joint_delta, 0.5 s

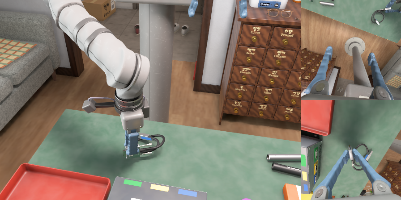R joints 80 0 -98 49 -120 97 -93, 621 9 67, -6 -2 -100, -92 -38 6, 10. L joints 104 54 -78 130 -114 127 -140, 361 206 350, 0 0 -100, 10 -100 0, 124. Camera 1109 127 621, -78 -11 -62, -14 99 0

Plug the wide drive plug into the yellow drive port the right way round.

R503504486524496494310490
